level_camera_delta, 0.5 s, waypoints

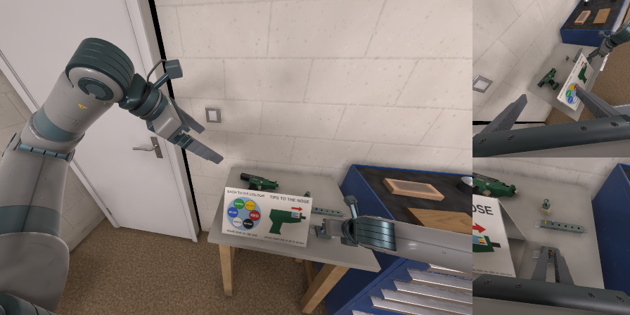R 365 575 372, 10 80 58, 99 0 -17, 15. L -82 213 403, 48 73 48, 47 25 -85, 128. Base. Camera 633, 0 55 84, 100 0 0

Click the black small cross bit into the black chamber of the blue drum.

R500490500455500508500 L500500500 B500500500
